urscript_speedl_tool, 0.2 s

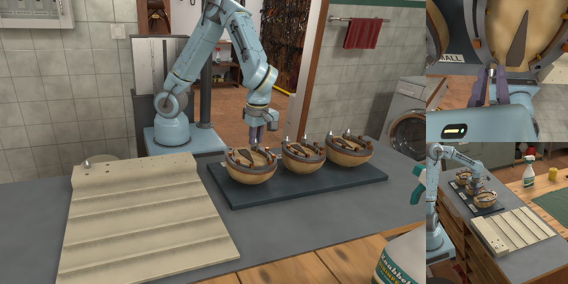R 136 365 774, 1 100 2, -83 1 -56, 17. Base. Camera 486, 1 44 90, 100 -3 0

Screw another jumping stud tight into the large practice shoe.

speedl(in_tool([0.000, 0.000, -0.005, -0.01, 0.00, 0.32]), a=5)
rq_move(255)
set_base([0.000, 0.000, 0.00])
